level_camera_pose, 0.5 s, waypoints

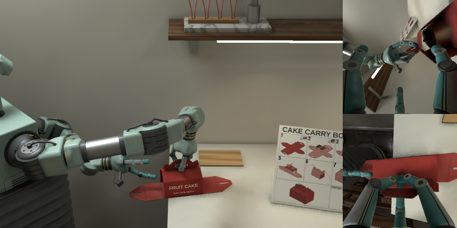R 32 1000 1399, -17 98 8, 88 19 -44, 0, tips 0 -9 146, 5 -1 144, -7 6 146. L -86 958 1384, 99 -12 -6, 12 99 0, 142, tips 0 82 147, 71 -41 146, -72 -41 146. Base. Camera 1102, 0 48 88, 100 0 0
R508750600483598508588519456000t500500500i500500500m500500500 L479740596599488494512599500142t500500500i500500500m500500500 B500500500

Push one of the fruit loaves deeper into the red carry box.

R508750600483598508588519456024t500522486i474489480m527482477 L487739595599488496512599500142m501500500
